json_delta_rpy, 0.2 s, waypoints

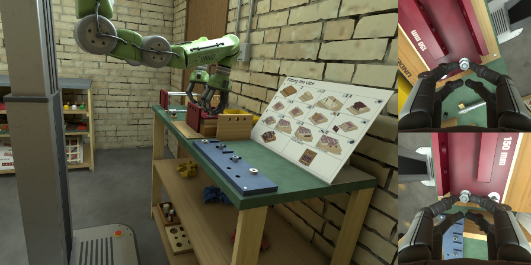R 505 -101 956, -15 5 -99, 99 6 -15, 20, tips 18 -19 147, 18 17 145, -18 9 143, -18 -10 144. L 510 94 956, -7 -9 -99, -89 45 2, 20, tips 18 17 145, 18 -19 147, -18 -9 143, -18 9 143. Base. Camera 93 -975 1153, 37 88 -29, 93 -36 8

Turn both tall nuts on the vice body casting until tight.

{"right": {"position": {"x": 7.3, "y": 2.1, "z": -0.6}, "rotation": {"roll": 3.6, "pitch": -9.1, "yaw": 27.8}, "grip": 0.17, "thumb": {"thumb_x": 0.0, "thumb_y": -0.4, "thumb_z": 0.0}, "index": {"index_x": 0.0, "index_y": 0.4, "index_z": -0.1}, "middle": {"middle_x": 0.0, "middle_y": 4.4, "middle_z": 1.0}, "ring": {"ring_x": 0.0, "ring_y": -4.0, "ring_z": 1.0}}, "left": {"position": {"x": -8.5, "y": 1.2, "z": 1.3}, "rotation": {"roll": 7.4, "pitch": 5.6, "yaw": 28.9}, "grip": 0.17, "thumb": {"thumb_x": 0.0, "thumb_y": 0.9, "thumb_z": -0.1}, "index": {"index_x": 0.0, "index_y": -0.7, "index_z": 0.0}, "middle": {"middle_x": 0.0, "middle_y": -3.3, "middle_z": 1.3}, "ring": {"ring_x": 0.0, "ring_y": 4.0, "ring_z": 1.3}}, "base": {"forward": -0.1, "left": -0.1, "turn_left": 0.0}}
